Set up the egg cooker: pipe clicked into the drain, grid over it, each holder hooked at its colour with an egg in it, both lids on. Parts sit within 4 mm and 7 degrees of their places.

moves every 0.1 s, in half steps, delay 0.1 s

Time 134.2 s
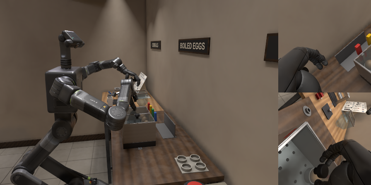C514 R486603576537593508477501597037t515520625i524572625m506573625r490540562l479539556e466584478 L483574623514597482402516511060t515491624i524415625m507416625r490460566l479461560e398543690

Rr500500502l500500503
R499486498
R499466498m501500500r500500502l500500502
R498444483t500495500i500505500m501505500r500500502
R499434456t500490500i500511500m500511500
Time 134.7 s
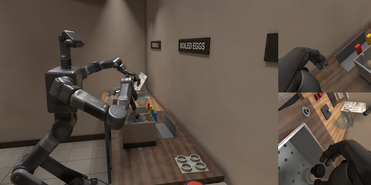C514 R486598576536593508477501597038t515520625i524573626m506573625r490540565l479539559e467582478 L483574623514597482402516511060t515491624i524415625m507416625r490460566l479461560e398543690

R500436423500502500500t500489500i500511500m500511500r500500502
R501446397500504500500
R503456383501506498500
R502462376501506498500
R504466377500506500500
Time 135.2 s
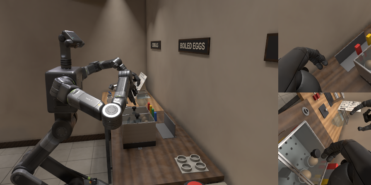C514 R486585553538592507480501598060t515509625i524584626m506584625r490540566l479539560e462575459 L483574623514597482402516512060t515491624i524415625m507416625r490460566l479461560e398543690

R504466377500508500500e437466396
R504468377500508500500
R503468374499506498500
R502468376498504499500
R505470383500504500500
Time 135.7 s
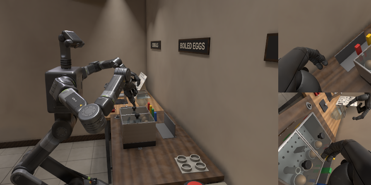C514 R487578523539592505485501599060t515509625i524584626m506584625r490540566l479539560e444567436 L483574623514597482402516512060t515491624i524415625m507416625r490460566l479461560e398543690

R505472398
R503478420
R501486451498500499500
R502494478
hold
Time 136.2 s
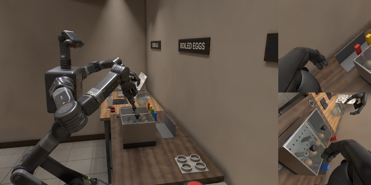C514 R487574506539592505487501599060t515509625i524584626m506584625r490540566l479539560e431562427 L483574623514597482402516511060t515491624i524415625m507416625r490460566l479461560e398543690

hold
hold
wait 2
R499500502
R499500504
hold
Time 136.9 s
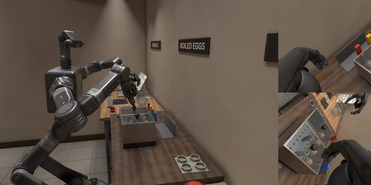C514 R487574507539592504487501599060t515509625i524584626m506584625r490540566l479539560e431562428 L483574623514597482402516512060t515491624i524415625m507416625r490460566l479461560e398543690

hold
hold
hold
hold
hold
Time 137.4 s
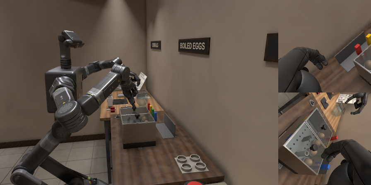C514 R487574507539592504487501599060t515509625i524584626m506584625r490540566l479539560e431562428 L483574623514597482402516512060t515491624i524415625m507416625r490460566l479461560e398543690

hold
hold
hold
hold
hold
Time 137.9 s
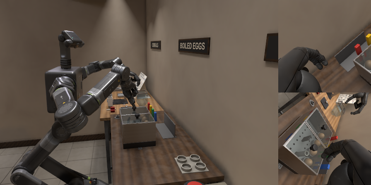C514 R487574507539592504487501599060t515509625i524584626m506584625r490540566l479539560e431562428 L483574623514597482402516512060t515491624i524415625m507416625r490460566l479461560e398543690

done
